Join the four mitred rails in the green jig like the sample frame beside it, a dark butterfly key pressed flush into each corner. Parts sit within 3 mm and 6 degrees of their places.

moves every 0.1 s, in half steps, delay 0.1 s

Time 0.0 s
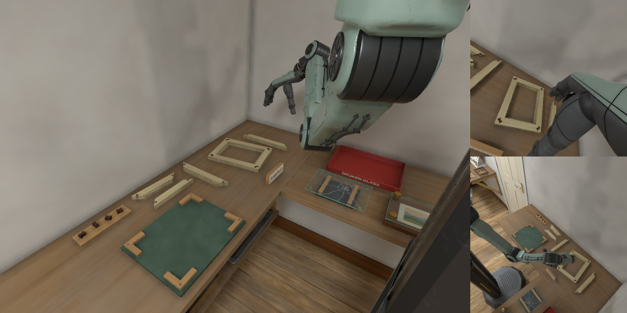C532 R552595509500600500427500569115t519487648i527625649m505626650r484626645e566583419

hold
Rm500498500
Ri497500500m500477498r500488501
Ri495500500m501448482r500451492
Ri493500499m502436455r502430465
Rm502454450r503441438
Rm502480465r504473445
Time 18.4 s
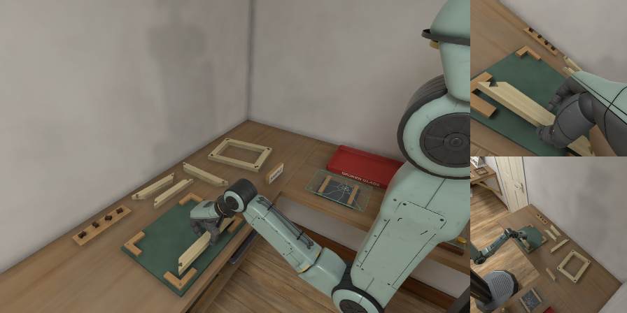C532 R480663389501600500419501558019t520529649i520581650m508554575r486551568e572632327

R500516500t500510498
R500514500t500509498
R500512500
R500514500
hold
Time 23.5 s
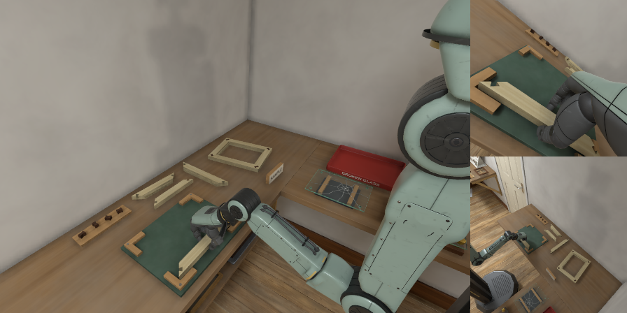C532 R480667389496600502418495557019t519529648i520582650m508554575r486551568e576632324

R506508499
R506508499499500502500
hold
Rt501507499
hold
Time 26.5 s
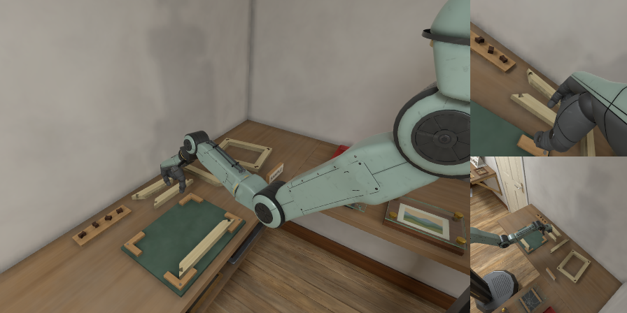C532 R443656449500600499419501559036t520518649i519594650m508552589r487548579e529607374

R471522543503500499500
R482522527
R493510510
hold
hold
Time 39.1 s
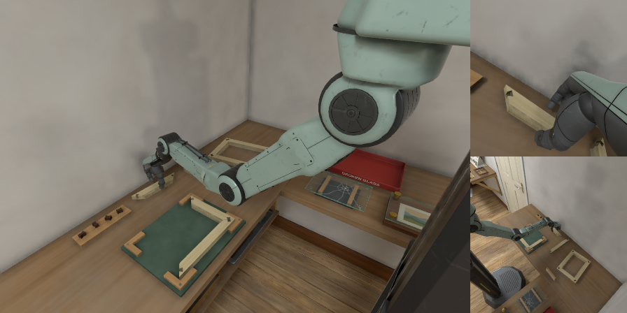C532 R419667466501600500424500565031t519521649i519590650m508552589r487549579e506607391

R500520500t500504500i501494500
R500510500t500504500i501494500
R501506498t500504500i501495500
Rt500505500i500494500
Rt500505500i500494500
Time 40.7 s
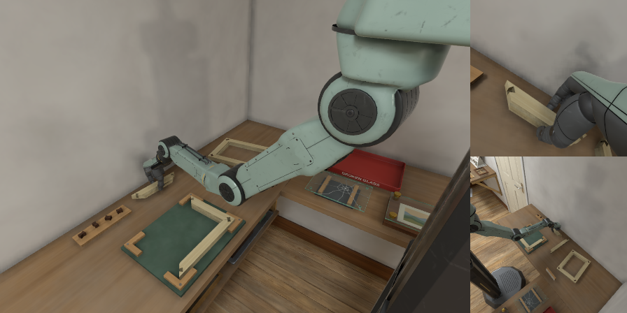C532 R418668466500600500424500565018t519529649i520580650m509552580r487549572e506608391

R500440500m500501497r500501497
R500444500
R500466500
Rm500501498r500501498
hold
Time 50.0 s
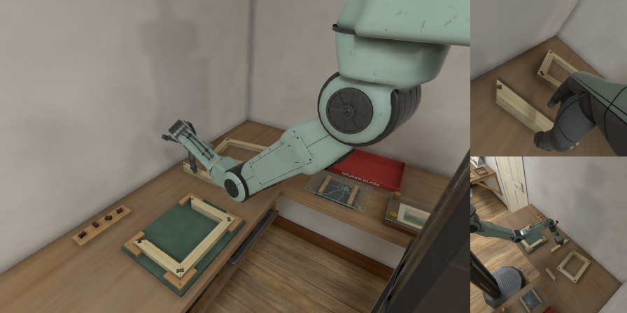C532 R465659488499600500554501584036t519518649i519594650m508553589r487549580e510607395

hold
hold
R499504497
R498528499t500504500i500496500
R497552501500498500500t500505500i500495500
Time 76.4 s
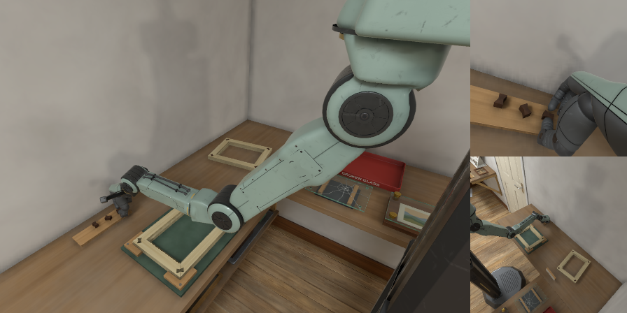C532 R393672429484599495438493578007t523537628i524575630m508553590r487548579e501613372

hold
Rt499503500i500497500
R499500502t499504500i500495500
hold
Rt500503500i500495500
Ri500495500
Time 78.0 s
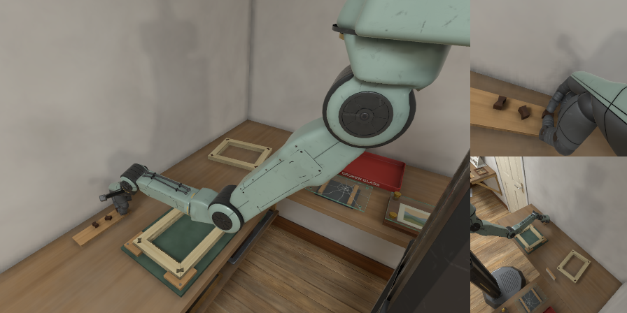C532 R393670429483599496438493578000t523543628i525568631m508552583r487549574e501613372

R500452500
R500460500m500501498r500501498
R500480500
Rr500501498
hold
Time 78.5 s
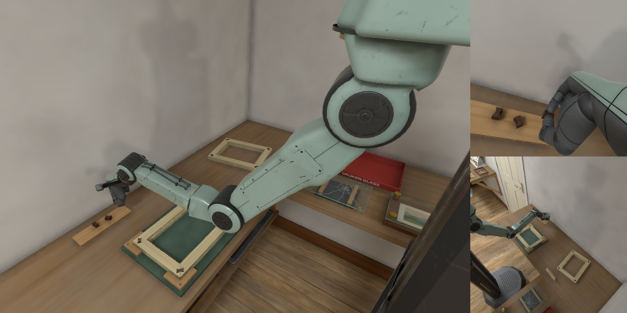C532 R393660429483599496438493578000t523543628i525567631m508553578r487550570e501613372

hold
R524496504499506504500
R554494509500512507500
R582496514502518508500
R599496517503524509500
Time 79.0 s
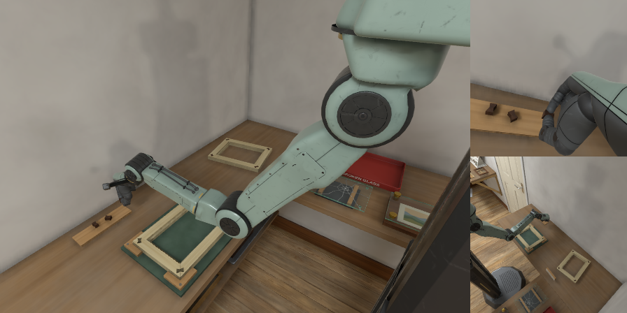C532 R400659430480598497443491582000t523543628i525567631m508553578r487551569e506616370

R607500520502526511500
R608502518502524511500
R607502520503524509500
R607502520504526508500
R608502518506526509500
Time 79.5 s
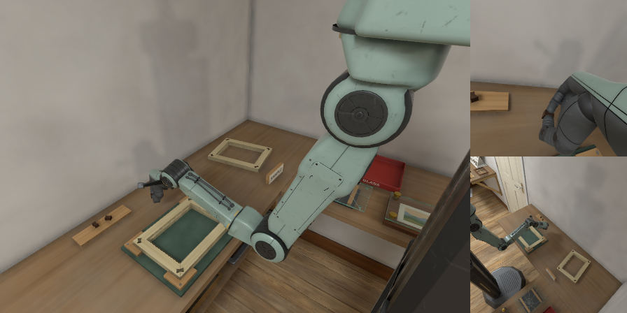C532 R429659436470595506465483592000t523543628i525567631m508553578r487551569e529627361

R606504517506526509500
R602510517506524509500
R592514517506522506500
R571520513504518505500
R545524508503512502500
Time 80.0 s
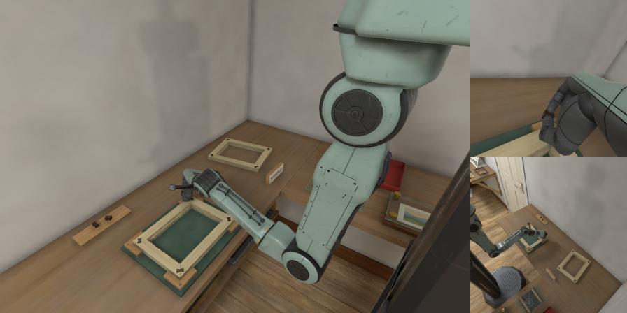C532 R456661441464592518488477597000t523543628i525567631m508553578r487551569e548632349

R521516504502506501500
R506506502
hold
R500500500501500498500
hold
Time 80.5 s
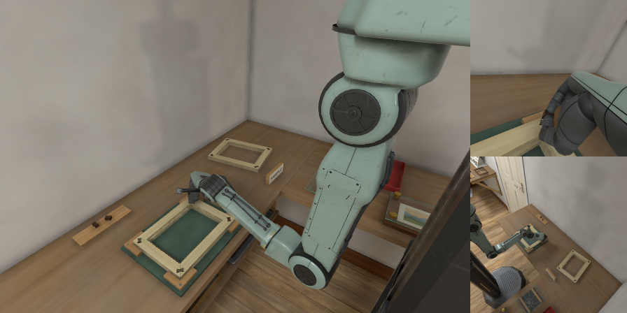C532 R460664442464591520492476597000t523543628i525567631m508553578r487551569e552632346

hold
R500512500501500503500
R499522502498498506500
R499520502
R500510500
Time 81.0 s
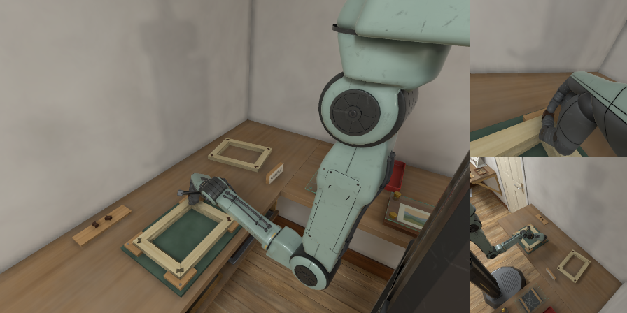C532 R460666442462590519492476597000t523543628i525567631m508553578r487551569e553632346

R501504498
R504504498
R505504496498500496500
R503502495494500494500
R500502500491500492500
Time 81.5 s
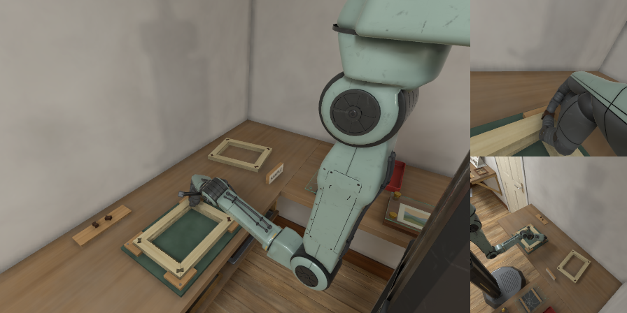C532 R461667441463591518491477597000t523543628i525567631m508553578r487551569e553632346

R499502504489500491500
R498502503487500487500
R496502502486500486500t499503499
R496502502484500487500
R498500503485500490500
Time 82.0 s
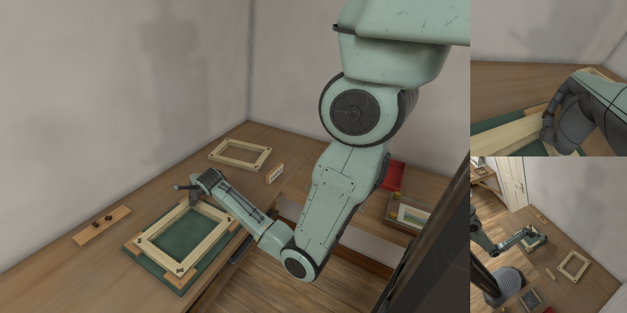C532 R461668441473596508489489599000t522543628i525567631m508553578r487551569e548631351

R498500503494500494500
R499502502502500497500
hold
hold
hold
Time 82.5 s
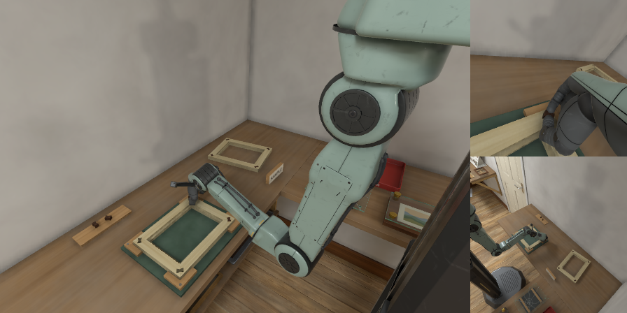C532 R460668442477597504489493599000t522543628i525567631m508553578r487551569e544631354

R500500500t500502499i500498499
Rt500501500i500500501
R500498500t500499500i500501500
R500496500
R499492502t500498500i500501499
R500488500t500498500i500502500
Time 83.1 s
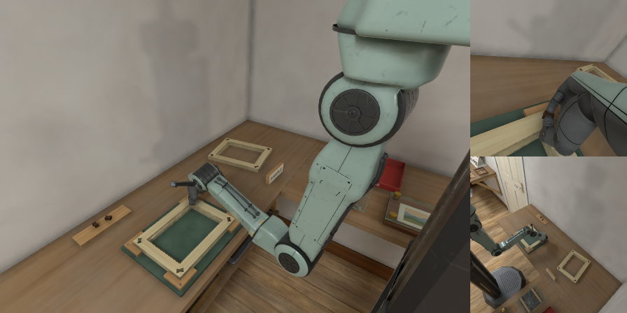C532 R460668442477597504489493599000t522542629i524568631m508553578r487551569e544631353

R502484489497500491500t500495500i499505500m500500501r500500501
R504484476493500481500t500492500i499509500m500499505r500499505
R501490469492500476500t500491500i498510500m500500507r500498507
R501498469492500473500t500495500m500500507r500498508
R500500481495500482500m500500506
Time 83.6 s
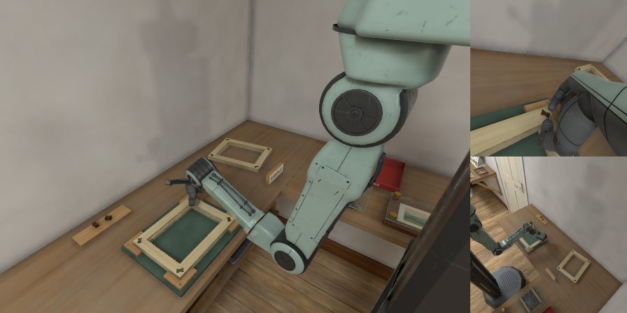C532 R462664437489599501489498599012t522533629i523577631m508552583r487549573e541630355

Rm500500504r500500503
R502500501498500499500r500500502
Rm500500501
R500502500m500500501
R497510501
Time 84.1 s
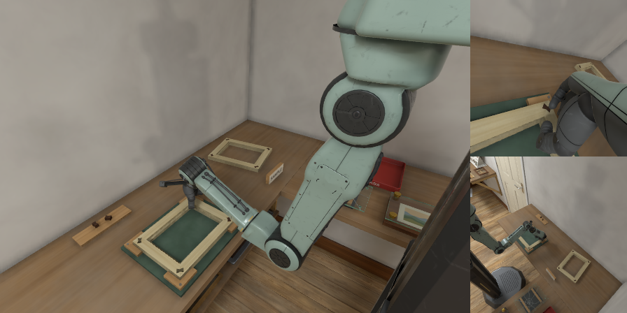C532 R462664435497600498489502599016t522532629i523581631m508552589r487548579e538630357

R497520501
R499520502
R502518501
R500520500i500501500
R501528498
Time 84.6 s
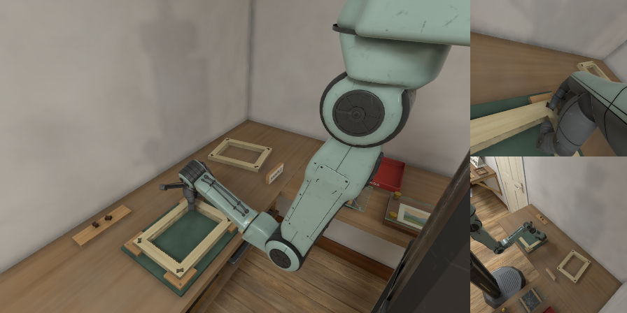C532 R462668435496600498489501599015t522532629i523580630m508552589r487548580e539630356

R502536497
R501542496i499503503
R500540493i499505505
R500538493i498506507
R500538493492500494500i498506509
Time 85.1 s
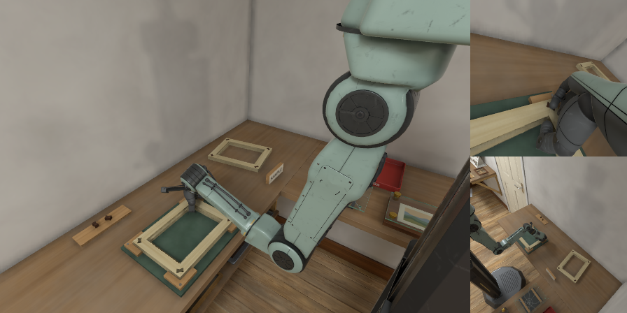C532 R462670436494600501490498599014t522532629i524578625m508552589r487548580e540630356

Ri498507510
R500534493t500499500i498507508
R500512493i498509508
R496486492i497510508
R469462489494502498500i497510508
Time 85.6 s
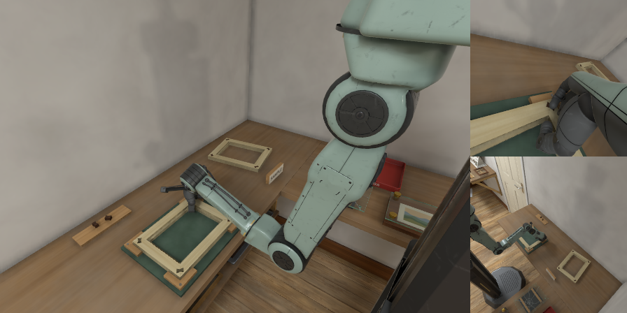C532 R462669435495600501490499599016t522531629i523580628m508552589r487548580e539630356

R438444485499504502500i498508505
R413454479501506503500i500497498
R398478473501508506500i501494495
R389494472503508507500i501494495
R389500472503506507500i501497497
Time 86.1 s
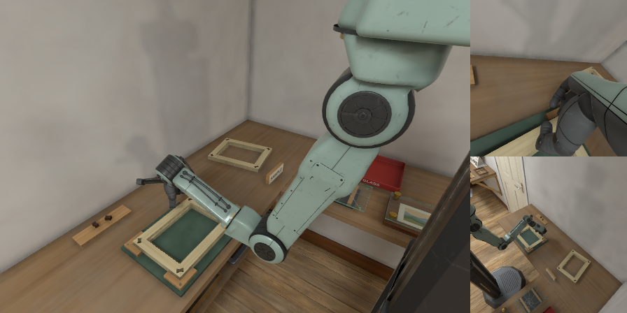C532 R444659430493600500494499600019t522531628i522585633m508552589r487548580e526627360

R392500472503508507500
R393498473504508505500
R392500472504506505500
R393502473504506508500
R407510477504508508500
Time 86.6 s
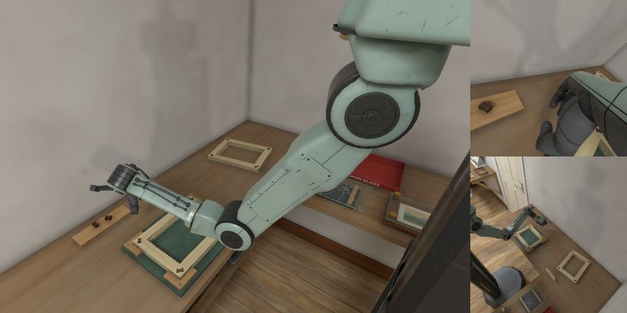C532 R413659423489599504502496600018t522531629i523582630m508552589r487548580e503617362

R421518479503506507500
R437526483502504504500
R459532490
R477528495501500503500
R493516500
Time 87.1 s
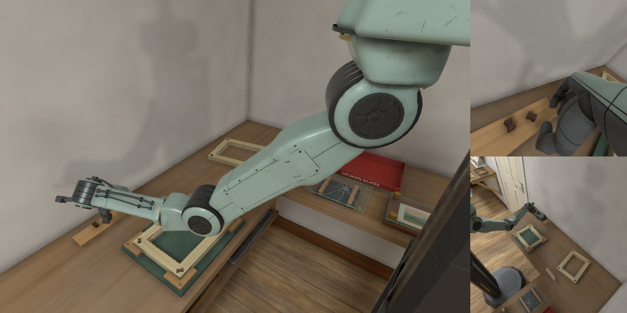C532 R392665418486599508507493600018t522531629i523582630m508552589r487548580e486604362

hold
hold
hold
R483508508500502500500t500502500i500497500
R470516513t500503500i500495500
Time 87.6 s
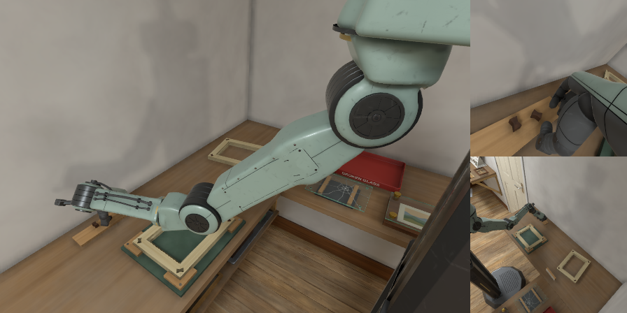C532 R391667418485598508507493600018t522531629i523582630m508552589r487548580e485603362

R479520510t500503500
R495524504t500503500i500495500
R500518500i500497500
R500508500t500502500
hold
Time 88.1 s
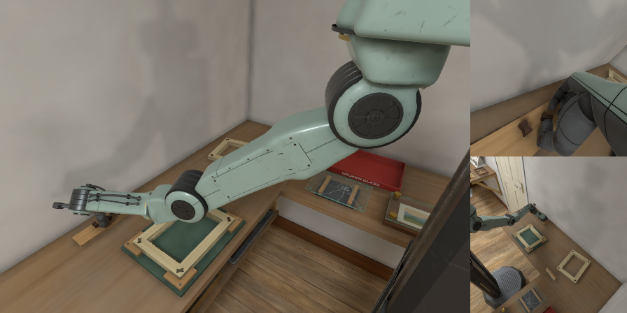C532 R387672420485599508508493599010t522535629i523576630m508552589r487548580e478595364

R500502500t500500499i500497499m500500499r500500499
Rt500499500i500499500m499500500r500501500
Rm500500501r500500501
Rt500502500i500498500m500500499r500500499
Ri500497500m500500501r500499500
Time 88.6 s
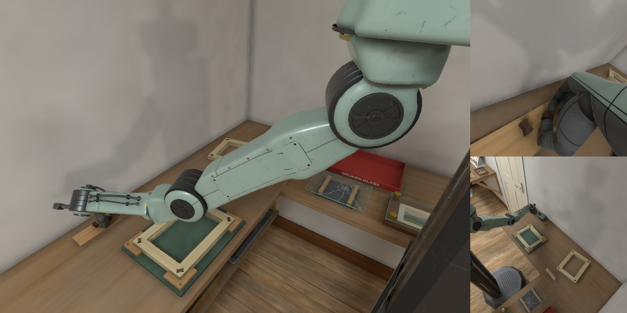C532 R387672420485599508508493599009t522535628i524574630m508552589r487549580e478595364

R501502498t500505500i500495500
Ri500495500m500500501r500500501
R500500500t500503500i500495500
Rt500503500i500495500
Rt500503500i500495500
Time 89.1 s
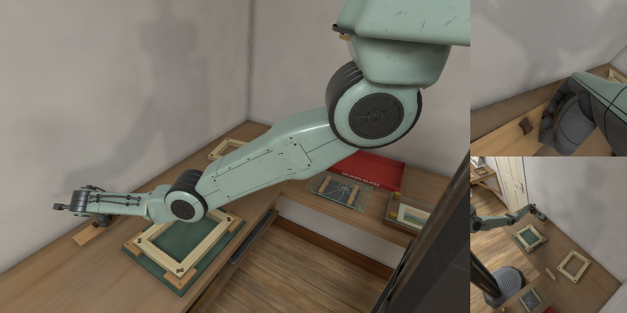C532 R387673419485598508508493599001t522540629i524569631m508552590r487548580e478595364

R500500500t500499500i500499500
Rt501501498i501498498m500500498r500500498
Rt501502498m500499496r500500496
R500498500t501505498i501497498
R500492500t500504499i500497499m500500496r500500496
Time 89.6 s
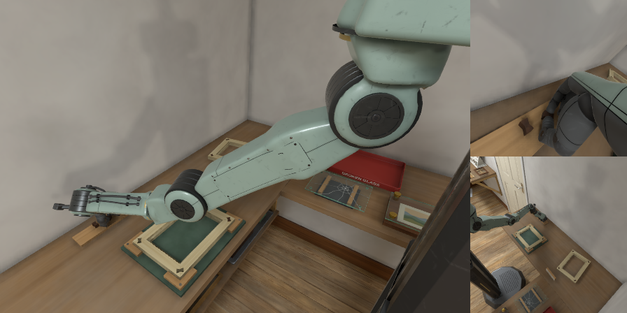C532 R387673419485599508508493599000t523541628i525566630m508552588r487548578e478595364

R500484500m500500496r500500497
R500472500m500500496r500500497
R500462500m500500496r500501497
R501456498m500501497
R500454500r500501498
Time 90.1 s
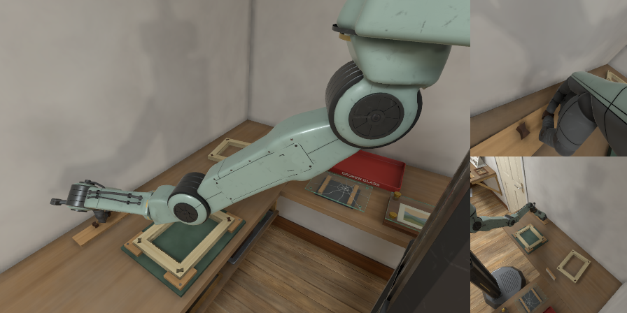C532 R387667419485598508508493599000t522541628i525566631m508552582r487549573e480597363

R500472500r500501499
R500490500
Rm500501499r500501499
hold
R503500499
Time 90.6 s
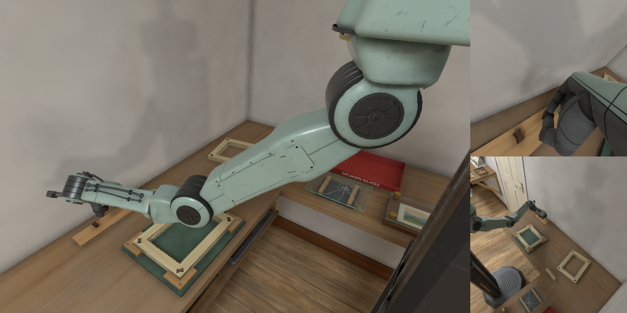C532 R387660419485599508508493599000t522541628i525566631m508553579r487550570e481598363

R519496486502498501500
R538492472502496504500
R553494463502496504500i501496498m500500499
R562498457504496505500r500500499
R564500454505494503500
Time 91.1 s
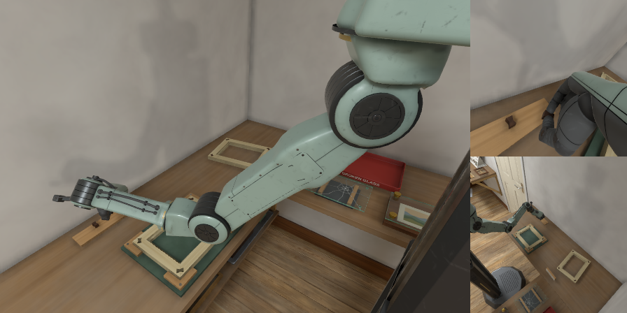C532 R396659413482598509506492599000t522541628i525566631m508554579r487551570e490608359

R569502450505494503500
R575502444504492505500
R584502438504492505500
R592502434506492506500
R598502431506492506500
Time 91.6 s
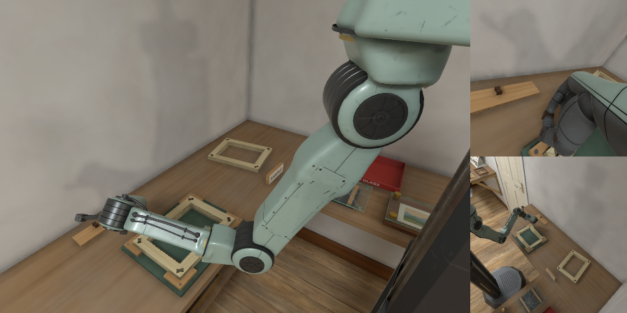C532 R416659398476596512500487599000t522541628i525566631m508554578r487551569e515624350

R601502427506492506500
R602504426506490506500
R605504425506490506500
R603502427504490508500
R600506429504490508500
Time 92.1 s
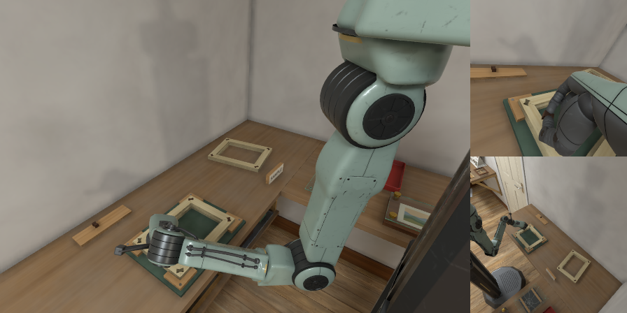C532 R444659378468593516492481598000t522541628i525566631m508554578r487551569e549632345

R593512435504492505500
R572518449502494504500
R548524467501496503500
R524518482
R507508493498498499500
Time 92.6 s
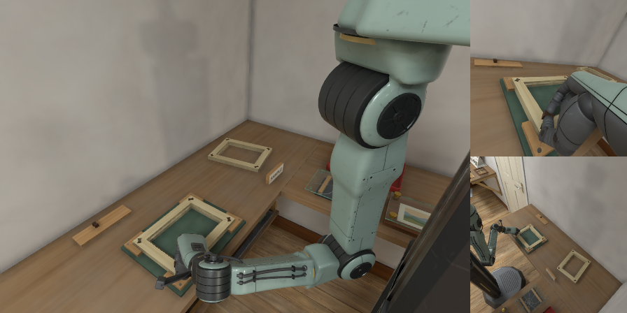C532 R463663364462591517488477597000t522541628i525566631m508554578r487551569e574630350

Ri500497499r500500501
Rt501502500i500498499m500499502r500500502
Rm500499503
R500510500r500499502
R500522500501500498500t500502499m500500502r500499502
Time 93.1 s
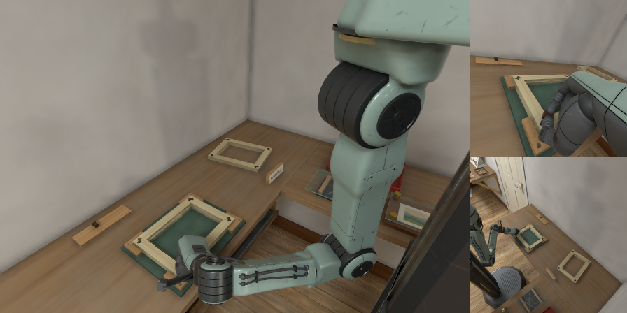C532 R463663364462591516487478597000t523541629i525566631m508553580r487550571e575630351

R500520500
R500510500
R503504499
R504504498
R503502495497500498500
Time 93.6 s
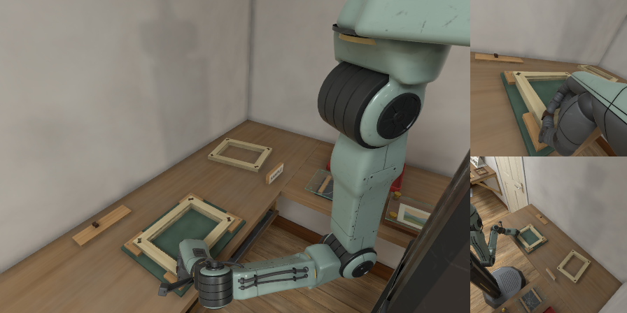C532 R464667364463591516487477596000t522541629i525566631m508553582r487550573e575630351

R502500497494500494500
R501500498491500492500
R502500501489500491500
R499500502487500487500i501496498
R494500501486500486500t500502499
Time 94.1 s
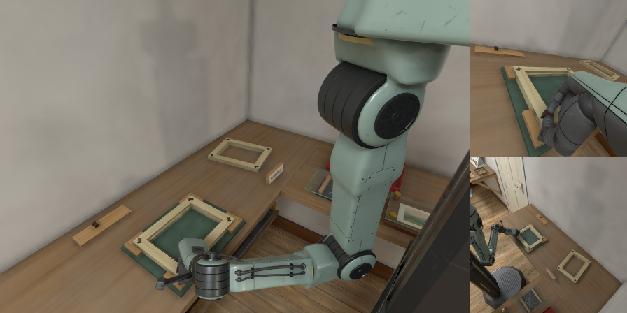C532 R464667363469595509485485598000t522541628i525567631m508553582r487550573e574630350

R496502502486500488500t500503499i501495498m500500499r500501499
R498502503488500490500m500501498r500501498
R499500502493500493500m500501497
R500500500501500496500t500502499i500497498
Rm500500501
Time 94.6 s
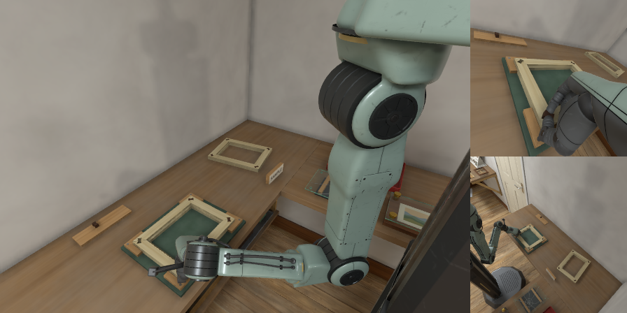C532 R464668363478598500485497599000t522542628i525566631m508554579r487551571e569631347

Rm500499502r500499501
Rt500502500r500499502
Rm500500502
Rt500501500m500500501
Ri500499500r500500499
R500498500t500500499i500501500m500500499
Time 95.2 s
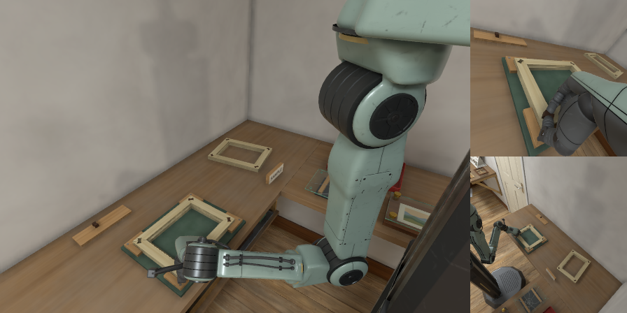C532 R464668363479598501484496599000t522541629i525566631m508553582r487550573e568631347

Rt500499500
R500496500i500501500
R500492500t500498500i500501500
R500488500t500497500i499503500
R501486488498500492500t500494500i499508500m500500502r500500502
